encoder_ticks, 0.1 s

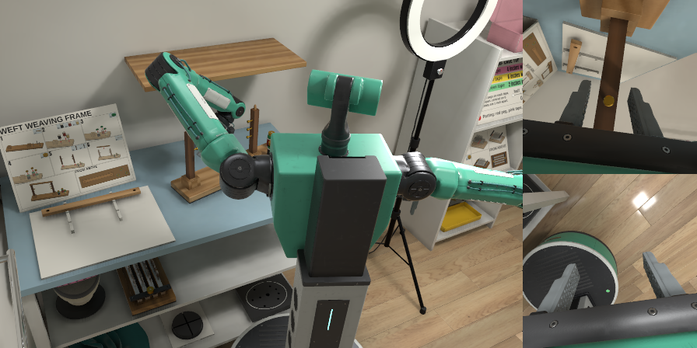R joints 0 81 -24 137 -114 81 -120, 336 -372 6, 0 0 -100, -16 -99 0, 76. L joints -56 146 34 105 109 -104 -5, 478 386 176, -45 64 -62, -82 -58 0, 44. Torso joints 571. Base. Camera -1032 308 1151, 81 -9 -58, -7 -100 5
2051,2966,1778,3609,750,2973,688,76,1413,3709,2435,3244,3285,870,1995,44,571,0,0,2048

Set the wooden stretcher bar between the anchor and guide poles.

2051,2967,1778,3610,750,2972,688,76,1457,3696,2457,3272,3314,866,2001,44,571,0,0,2048
